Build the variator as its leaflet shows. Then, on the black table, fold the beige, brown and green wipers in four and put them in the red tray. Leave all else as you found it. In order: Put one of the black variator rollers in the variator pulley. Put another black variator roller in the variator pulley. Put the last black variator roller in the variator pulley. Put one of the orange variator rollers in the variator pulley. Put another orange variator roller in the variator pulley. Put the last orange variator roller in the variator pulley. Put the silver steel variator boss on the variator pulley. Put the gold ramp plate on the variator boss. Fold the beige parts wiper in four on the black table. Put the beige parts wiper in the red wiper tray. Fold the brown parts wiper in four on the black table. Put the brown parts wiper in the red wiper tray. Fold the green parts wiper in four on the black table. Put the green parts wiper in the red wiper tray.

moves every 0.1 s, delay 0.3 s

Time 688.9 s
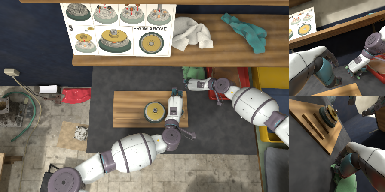C575 R577794350498590544400495505000t522553650i530570653m506567653e656691246 L550755316527582551511550414042t521473653i530411654m506411655e433706220

R500494493i499495499m500501501
R500495494
R500496495
Rt501504499
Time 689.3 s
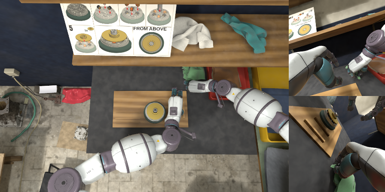C575 R577791347498590544400495505000t522551651i530570654m506569653e658687245 L550755316527582551511550414042t521473653i530411654m506411655e433706220

R500499499m500499499
hold
hold
hold
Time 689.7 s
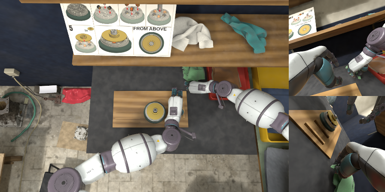C575 R577790346497590544400495505000t521551651i529569654m506569653e660684245 L550755316527582551511550414042t521473653i530411654m506411655e433706220

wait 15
R501497497499500501500 L500500499t500498500i500501500m500503500
R502493494 L500500498500499499500i500500501m500501500
R505488491499501502500 L501500497501499498500t501494499i500503499m500502499
R506486488498502503500 L502500495502499498500t500499500i500502500m500501500
R507484486498502503500 L502500494502499498500t500498500m500502500
R506482486498501503500 L501500494501498497500t500502501i500499501m500500501
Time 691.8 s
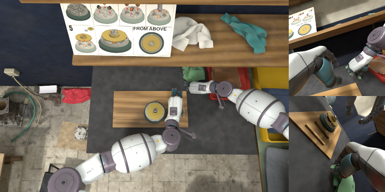C575 R577789345497590543400494505000t521551651i529569654m506568653e661683244 L550755316527582551512550414039t521472653i530411654m506412655e433706220

R506482485497501503500 L501500493501498497500t500499500i500501500m500501500
R506481486497501503500 L501501493501499498500t500501500i500501500m500499500
R506480486497501503500 L502500493502499498500i500501500
R506479485497501503500 L502500493502498497500
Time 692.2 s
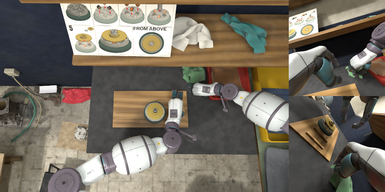C575 R580781339494591541401490507000t521551651i529569654m506568653e669675241 L551755313529580553516551415036t521470653i530413655m506413655e433708219

R506479484497501504500t501505499i500495498m500499500 L502501491502498495500i500499500
R506477484497501504500t501504499 L502502490501498494500
R506476484496501504500t501505499 L501502490501497494500
R505474484496500504500t501504499 L502501489502497495500
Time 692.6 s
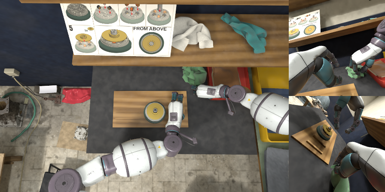C575 R582774333491592538401487509000t521551651i529569654m506568653e674670239 L551755311530577556518552417037t521471653i530414655m506413655e433709218

R506474484496500505500t502506498i500494498m500498500 L502503488502497495500e501504500
R506474484497501505500t502508497i500492497m500498499 L503503488502497495500
R507473485497501504500t502510497i500491497m500497499 L503503489502497494500
R507473486496501504500t502509497 L503502488502497494500
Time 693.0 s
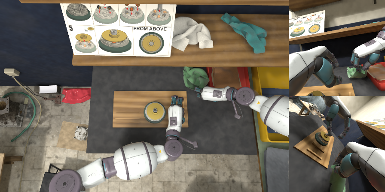C575 R584765327487593534402482511000t521551651i530569654m506568653e681663235 L552755307534574558526552419037t521471653i530413655m506413655e432711217

R507472488496500505500t501504499i499495498m501500500 L503502488501498494500
R507473488496500505500t501506498i499493498m501499500 L503502488501498495500
R508473489496501505500i499494498 L504503488502499495500
R509472490496501505500t501504499m500499500 L505502487502499494500
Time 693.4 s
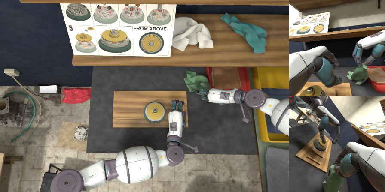C575 R586754320481593531404476513000t521552651i530569654m505567653e689657229 L553756302538569562533552421037t521471653i530413655m506413655e433714216

R509472490496500505500t501505499 L504503487502499494500
R509471491496500505500t501506498 L504502488502499494500
R509473491496500505500t501505498 L504503487502499494500
R510472492496501505500t502507498i500492498m500498499 L505502488502499494500e502506500
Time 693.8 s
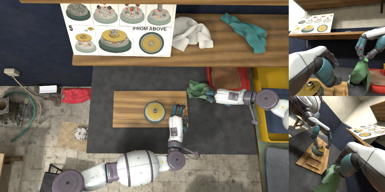C575 R589743315475593526406470516000t521551652i530569654m506567654e695653224 L555757297542565564539551423037t521471653i530413655m506413655e433717215

R510472492496501505500t501505498i500494498 L505502487502499494500e503506501
R510472493496501505500 L505502488502499494500
R510474494496500505500 L505503488501499495500
R510475495495500504500 L505503490501500495500
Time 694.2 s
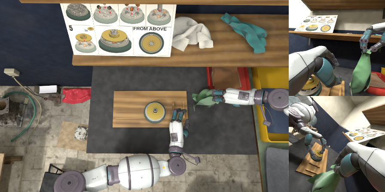C575 R592732311469593522408465518000t521551652i530568654m506567654e701649218 L557757292546559566544549425037t521471653i530413655m506413655e433720215

R510476495495500504500 L505503490501501495500
R510475495496500504500 L505503490502501495500
R510475495496501504500 L506503490501501495500
R510476495495501504500 L506503490501501496500
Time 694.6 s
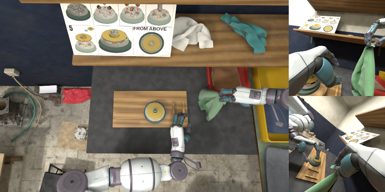C575 R596721308463591517411460521000t521550652i530568654m506567653e706647213 L559758287550554568548548427037t521471653i530413655m506413655e434723214

R510477496495500503500 L505503491501501496500
R510477497496500503500 L505504491501501495500
R510477497496500504500 L505504491501502495500
R510479497496501504500 L505503491501502495500
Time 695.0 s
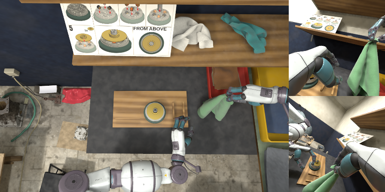C575 R600711306458590512413457524000t521550652i530568654m506567653e709644209 L562759283554549568550546427037t521471653i530413655m506413655e435726214

R509482498496500503500 L505502493501501496500e502503501
R506486498497500502500 L504502495501500497500
R503492500 L503501498
R502496500499500501500 L501502498
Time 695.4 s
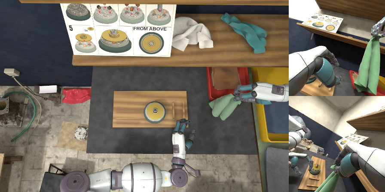C575 R604702305454588507416454527000t521550652i530568654m506567653e711642206 L564760280559545567552543426037t521471653i530413655m506413655e435728212

L500501499
hold
hold
hold
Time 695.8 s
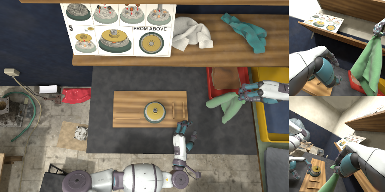C575 R606697304452588505416453528000t521550652i530568654m506567653e712641205 L565760278560542568553543427037t521471653i530413655m506413655e436729213

hold
hold
hold
hold
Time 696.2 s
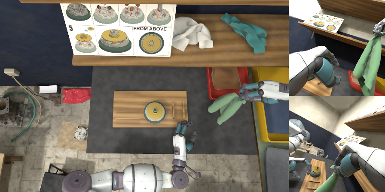C575 R606697304452588504417453528000t521550652i530568654m506567653e712641204 L565760278560543568553543427037t521471653i530413655m506413655e436729213

hold
hold
hold
hold
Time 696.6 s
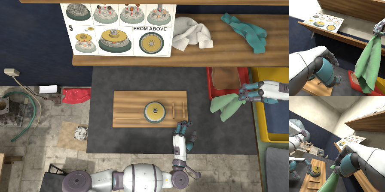C575 R606697304452588504417453528000t521550652i530568654m506567653e712641205 L565760278560543568553543427037t521471653i530413655m506413655e436729213

hold
hold
hold
hold
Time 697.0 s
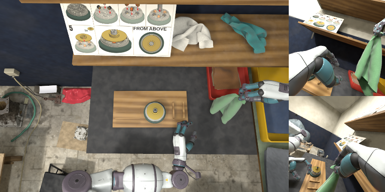C575 R606697304452588504417453528000t521550652i530568654m506567653e712641205 L565760278560543568553543427037t521471653i530413655m506413655e436729213

hold
hold
hold
hold
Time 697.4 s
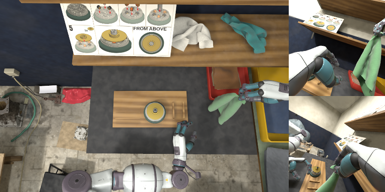C575 R606697304452588504417453528000t521550652i530568654m506567653e712641205 L565760278560543568553543427037t521471653i530413655m506413655e436729213

hold
hold
hold
hold
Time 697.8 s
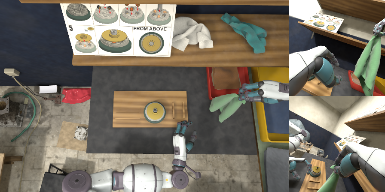C575 R606697304452588504417453528000t521550652i530568654m506567653e712641205 L565760278560543568553543427037t521471653i530413655m506413655e436729213

hold
hold
hold
hold
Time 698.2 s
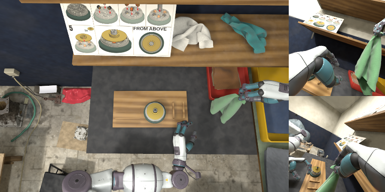C575 R606697304452588504417453528000t521550652i530568654m506567653e712641205 L565760278560543568553543427037t521471653i530413655m506413655e436729213

hold
hold
hold
hold
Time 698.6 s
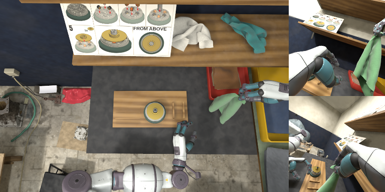C575 R606697304452588504417453528000t521550652i530568654m506567653e712641205 L565760278560543568553543427037t521471653i530413655m506413655e436729213

hold
hold
hold
hold
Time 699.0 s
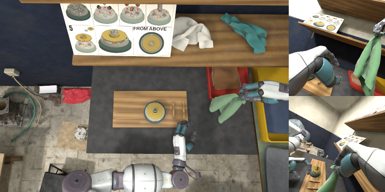C575 R606697304452588504417453528000t521550652i530568654m506567653e712641205 L565760278560543568553543427037t521471653i530413655m506413655e436729213

hold
hold
hold
hold
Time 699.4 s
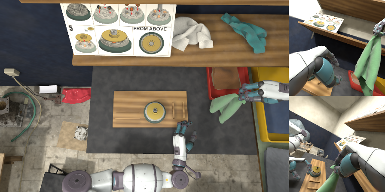C575 R606697304452588504417453528000t521550652i530568654m506567653e712641205 L565760278560543568553543427037t521471653i530413655m506413655e436729213

hold
hold
hold
hold
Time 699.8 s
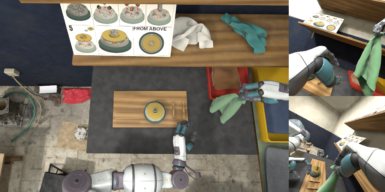C575 R606697304452588504417453528000t521550652i530568654m506567653e712641205 L565760278560543568553543427037t521471653i530413655m506413655e436729213

hold
hold
hold
hold
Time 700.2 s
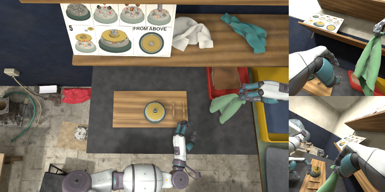C575 R606697304452588504417453528000t521550652i530568654m506567653e712641205 L565760278560543568553543427037t521471653i530413655m506413655e436729213

hold
hold
hold
L502500500t500501500
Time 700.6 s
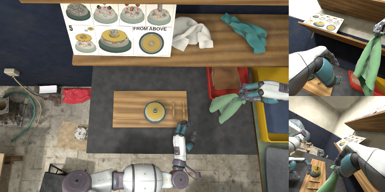C575 R606697304452588504417453528000t521550652i530568654m506567653e712641205 L565760278560543568553543427037t521471653i530413655m506413655e436729213

L508497502500498498500
L516494504499496497500
L525492507499492496500
L532491510499489495500e546530532
L534493511498488495500e552532533
L532492512498488495500e552536524
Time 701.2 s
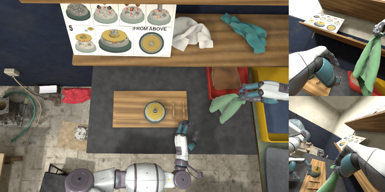C575 R606697304452588504417453528000t521550652i530568654m506567653e712641205 L568759279559541569556541428038t521471653i530413655m506413655e439732216

L527496512498488495500e550543512
L523496513499488494500e547543504
L518500514499490495500e540538498
L515501515500492496500e532532494
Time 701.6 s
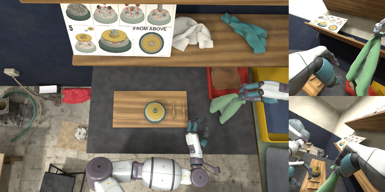C575 R606698304452588504417453529000t521550652i530568654m506567653e712641205 L580756284551540576568535436038t521472653i530413655m506413655e458745227

L511504516e523527490
L509506516e516523488
L506507513e510518489
L504506510500500500500e507512491
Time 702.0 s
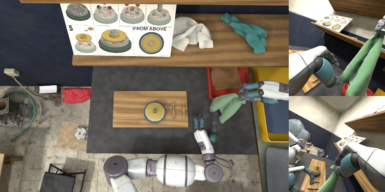C575 R606697304452588504417453528000t521550652i530568654m506567653e712641205 L587755289543538582579529445038t521472653i530413655m506413655e474760227

L502504506e503506495
L500503503
L500501501
hold
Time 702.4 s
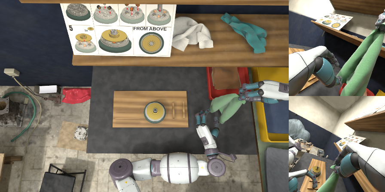C575 R606697304452588504417453528000t521550652i530568654m506567653e712641205 L590758295542538583580529447038t521472653i530413655m506413655e479768223

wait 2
L501500502
L502501505
L504502508
L505503509
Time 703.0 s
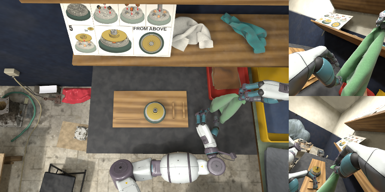C575 R606697304452588504417453528000t521550652i530568654m506567653e712641205 L590758296542538583580529447038t521472653i530413655m506413655e479768223

L505503510
L505503511
L506503511e506498505
L505504510e506498505
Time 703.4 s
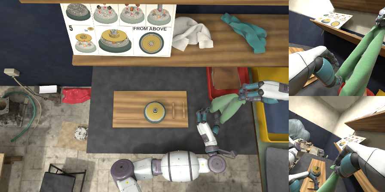C575 R606697304452588504417453528000t521550652i530568654m506567653e712641205 L592759299542538583580529447038t521472653i530413655m506413655e481768223

L504503508e504499504
L503503506e503500502
hold
hold
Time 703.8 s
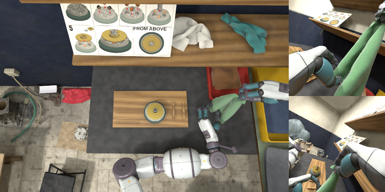C575 R606697304452588504417453528000t521550652i530568654m506567653e712641204 L594760303542537583580529447038t521472653i530413655m506413655e483768225

hold
Lt500497500i500503500m500504500
Lt500499500i500501500m500501500
Lt501491499i500506499m500503499
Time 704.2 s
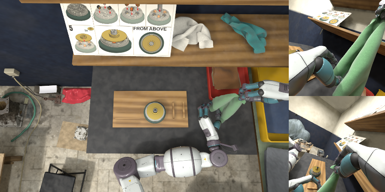C575 R606697304452588504417453528000t521550652i530568654m506567653e712641205 L595761305542538583580529447038t521472653i530413655m506413655e484768225

Lt501483496i500511497m500505498
Lt502480495i500513497m500507498
Lt501484496i500510498m500507499
Li500506499m500505499
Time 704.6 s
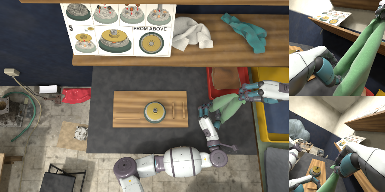C575 R606697304452588504417453528000t521550652i530568654m506567653e712641205 L595761305542538583580529447033t521469653i530415654m506415654e484768225

Lt500495499i500505499m500504499
Lt500496499i500505499m500504499
Lt500495499m500504500
Li500505499m500504500
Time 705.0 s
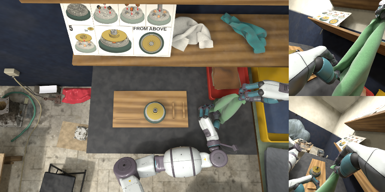C575 R606697304452588504417453528000t521550652i530568654m506567653e712641205 L595761304542538583580529447002t523449648i530429651m506423653e484768225

Lt500494498i499506498
Lt500493498i499508498m501503500
hold
Lm500502500
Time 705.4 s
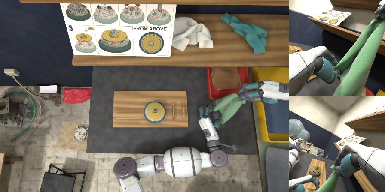C575 R606697304452588504417453528000t521550652i530568654m506567653e712641205 L595761304542538583580529447000t523448649i530429652m506427652e484768225

Lt501491497i500509497m500503499
hold
hold
R504501498 L498498498500500503500t501490497i500510497m500502500
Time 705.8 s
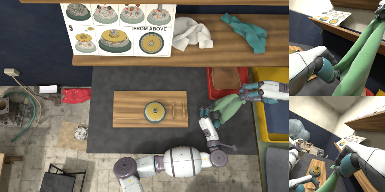C575 R606697304452588504417453528000t521550652i530568654m506567653e712641205 L595761304542538583580529447000t522448649i529430653m506430652e484768225

R508502496 L497496495499501506500
R514503493 L495494490499502510500
R517503490 L494493488498502513500t501489496i500511496m500503499
R520505488 L493492486498502514500e490488506
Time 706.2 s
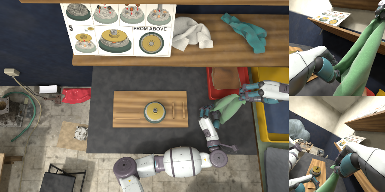C575 R607698304452588504417453528000t521550652i530568654m506567653e712641204 L594761304541539583579530447000t523448650i530430653m506431652e484768225

R519505487 L494492487498503515500e490486508
R520506488 L495492487498503515500e490486508
R519507487499501499500 L495492488498503515500
R519507487 L496492488497504514500
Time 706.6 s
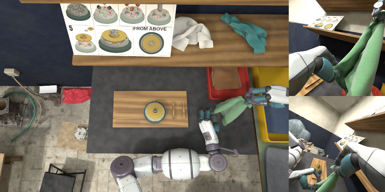C575 R614699300452587505417453529000t521550652i530568654m506567653e717642200 L592758299536547580571542443000t523448650i530430653m506433652e480764227

R519507486499502499500e516509483 L496492488496506514500
R519508485499502499500e518513482 L496491488496506514500
R519509486498502499500e517512482 L497491488496506514500
R515507488499502499500e513509485 L498492491497505511500
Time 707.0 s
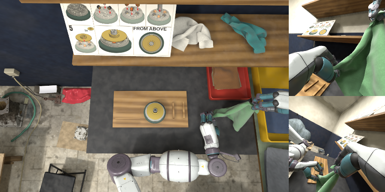C575 R621702294453588505417453530000t521550652i530568654m506567653e722644193 L590755294529557577558554438000t523448650i530430653m506433652e477759230

R511506491e510507488 L498496493497503508500
R506504494499501499500e507508493 L499498496498502505500
R504501497 L500497498499501503500
hold
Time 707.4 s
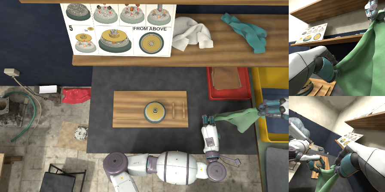C575 R628705289454589505417455533000t521550652i530568654m506567653e729648186 L588753289524565572543559432000t523448650i530430653m506433652e473753232

hold
hold
hold
hold
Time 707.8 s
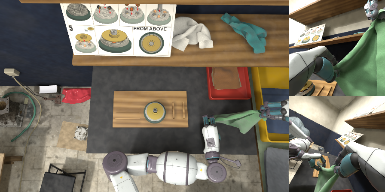C575 R630706288454589505417456534000t521550652i530568654m506567653e731651184 L588752288523567571540560431000t523448650i530430653m506433652e473752233

hold
hold
hold
hold
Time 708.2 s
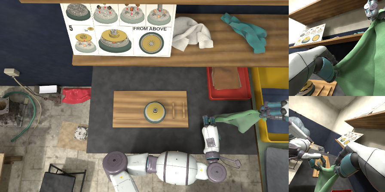C575 R630706288454589504417456534000t521550652i530568654m506567653e731650184 L588752288523567571540560431000t523448650i530430653m506433652e473752233

Le498492505
Le497481512
Le497472517
Le498470519
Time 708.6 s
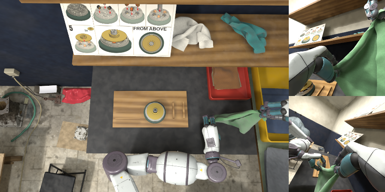C575 R630706288454589504417456534000t521550652i530568654m506567653e731650184 L588752288523567571540560431000t523448650i530430653m506433652e473752233

L500500500e499469519
Le500470518
Le502469517
Le503470516
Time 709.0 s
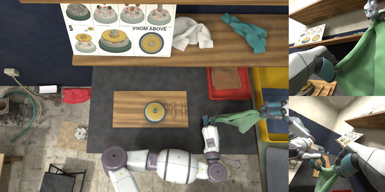C575 R630706288454589504417456534000t521550652i530568654m506567653e731650184 L588752288523566571540560431000t523448650i530430653m506433652e472743239

Le504469516
L501500500499501501500e505469515
Le506470514
Le507469514
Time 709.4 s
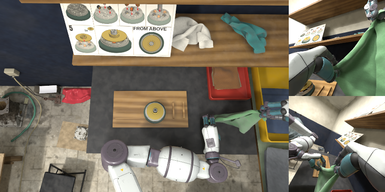C575 R630706288454589504417456534000t521550652i530568654m506567653e731650184 L588752288523566571540560431000t523448650i530430653m506433652e473731245

Le508469513
Le509467513
Le511468512
Le512467512
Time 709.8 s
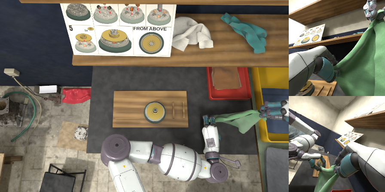C575 R630706288454589504417456534000t521550652i530568654m506567653e731651184 L588752288523567571539560431000t523448650i530430653m506433652e475719251

Le513468511
Le514468510
Le515469509
Le515470508
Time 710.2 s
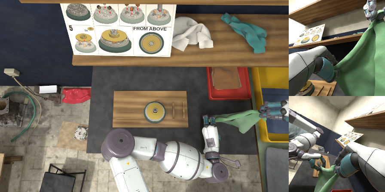C575 R630706288454589504417456534000t521550652i530568654m506567653e731651184 L588752288523567571539560431000t523448650i530430653m506433652e479706256

hold
hold
hold
hold
